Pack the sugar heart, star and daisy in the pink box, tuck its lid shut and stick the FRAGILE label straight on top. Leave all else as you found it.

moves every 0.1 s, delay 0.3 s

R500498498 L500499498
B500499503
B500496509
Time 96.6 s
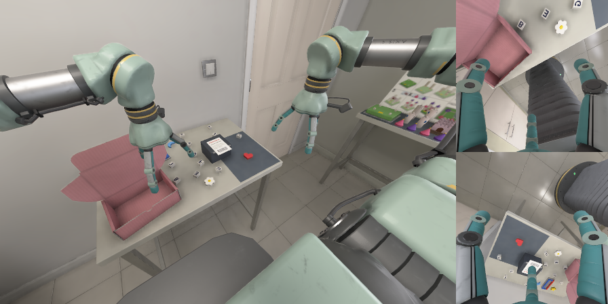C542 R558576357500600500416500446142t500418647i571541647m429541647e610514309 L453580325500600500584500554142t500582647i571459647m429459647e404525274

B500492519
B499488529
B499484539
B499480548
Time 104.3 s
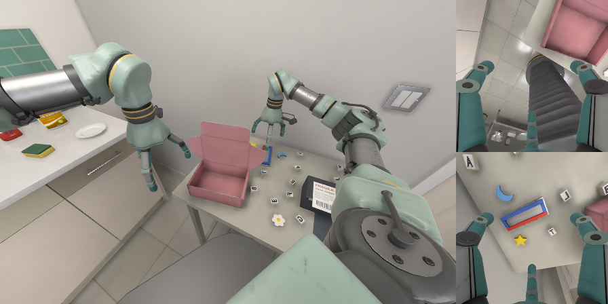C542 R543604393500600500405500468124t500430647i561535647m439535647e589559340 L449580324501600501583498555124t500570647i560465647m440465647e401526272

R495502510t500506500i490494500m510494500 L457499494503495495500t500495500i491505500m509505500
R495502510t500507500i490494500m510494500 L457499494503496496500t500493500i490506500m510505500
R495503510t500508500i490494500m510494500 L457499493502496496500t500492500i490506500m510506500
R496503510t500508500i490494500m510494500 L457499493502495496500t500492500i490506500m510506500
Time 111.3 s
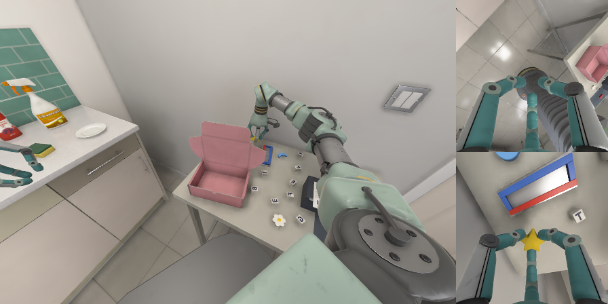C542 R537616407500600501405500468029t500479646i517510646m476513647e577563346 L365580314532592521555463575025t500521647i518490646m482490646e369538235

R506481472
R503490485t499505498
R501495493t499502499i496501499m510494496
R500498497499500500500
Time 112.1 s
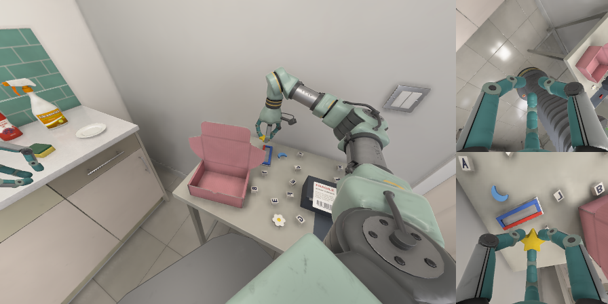C542 R542602389500600500405500468030t500479646i517510646m477513647e590558340 L365580314532592521555464575025t500521647i518490646m482490646e369538236

R500498499 B498504482
B497508468
B496510455
B494513445
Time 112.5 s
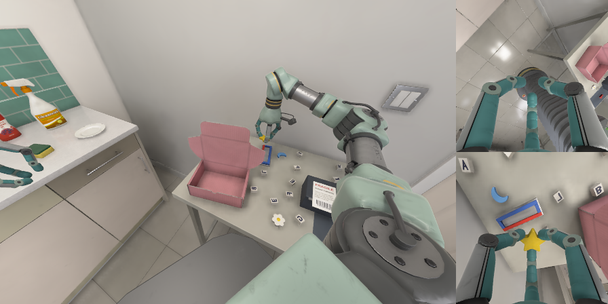C542 R541602389500600499405500468029t500479646i517510646m477513647e590558339 L365580314532592521555464575025t500521647i518490646m482490646e369538235

B493516435
B493518427
B493519421
B492519419
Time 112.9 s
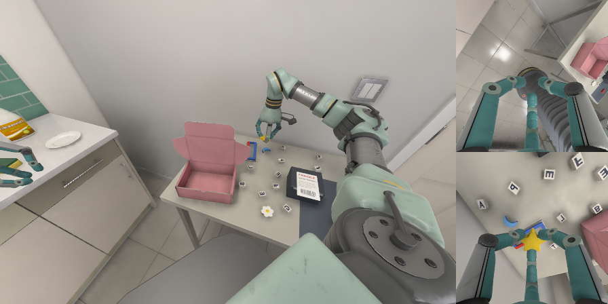C542 R542602389500600499405500468029t500479646i517510646m477513647e590558339 L365580314532592521555464575025t500521647i518490646m482490646e369538235

B492520418
B492519420
B493518424
B493517431
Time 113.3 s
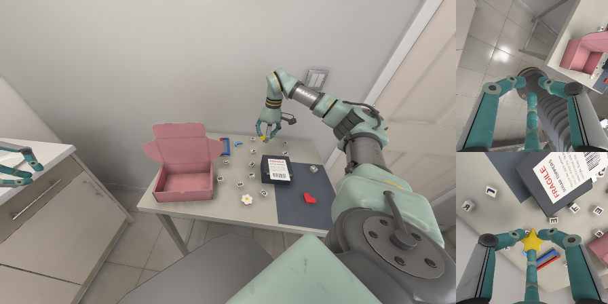C542 R542602389500600500405500468029t500479646i517510646m477513647e590558340 L365580314532592521555464575025t500521647i518490646m482490646e369538236

B494515438
B495512449
B496509461
B497506474
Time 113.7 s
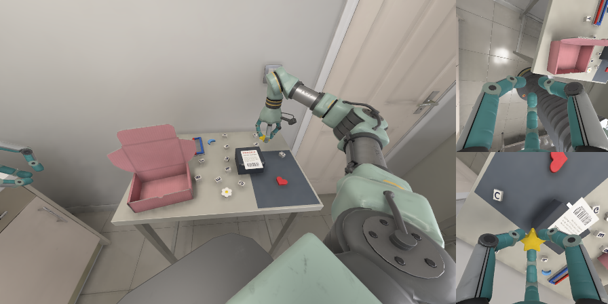C542 R541602389500600500405500468029t500479646i517510646m477513647e590558340 L365580314532592521555464575025t500521647i518490646m482490646e369538236

B499503487
hold
hold
hold
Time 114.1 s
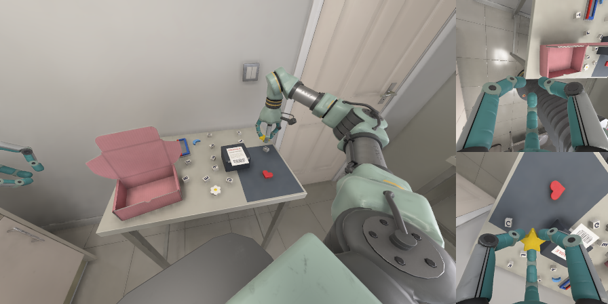C542 R541602389500600500405500468029t500479646i517510646m477513647e590558340 L365580315532592521555464575025t500521647i518490646m482490646e369538236

hold
hold
R493499495
R484499492
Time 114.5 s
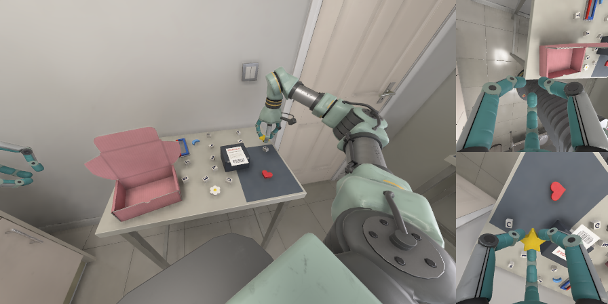C542 R542602389500600500405500468029t500479646i517510646m477513647e590558340 L365580314532592521555464575025t500521647i518490646m482490646e369538236

R466501484500499500500
R451502478
R437503471500498500500
R430503468
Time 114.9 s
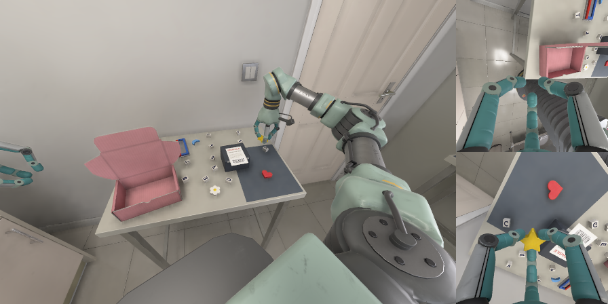C542 R537602387500600500405500468029t500479646i517510646m477513647e588559341 L365580314532592521555463575025t500521647i518490646m482490646e369538236

R427503467
R426503467500499500500e448503518
R427503467500498500500e444503516
R427503467e438502514
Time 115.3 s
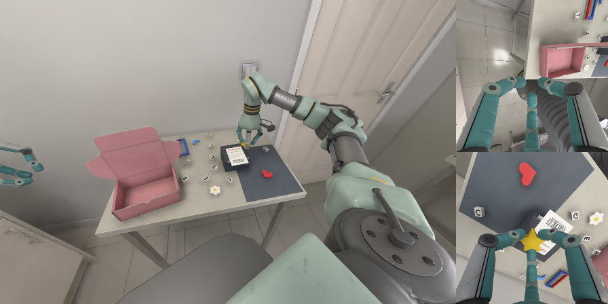C542 R514604377500600500406500466029t500479646i517510646m477513647e575562346 L365580314532592521555464575025t500521647i518490646m482490646e369538236

R427503466500498501500e435501511
R427503466
R428503467500498501500
R428504467
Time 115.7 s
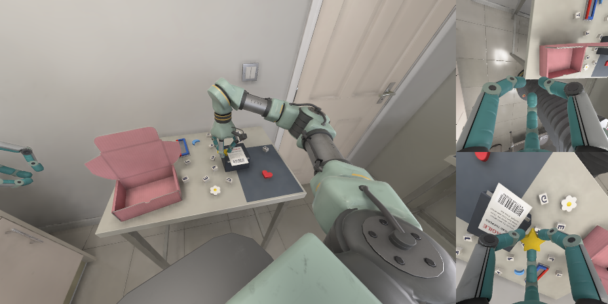C542 R488606365501600500407501464029t500479646i517510646m477513647e555562351 L365580314532592521555463575025t500521647i518490646m482490646e369538236

R428504467e427501493
R427503467500499501500e426498488
R428503467500498501500e426497483
R428504467i495501498m512494495
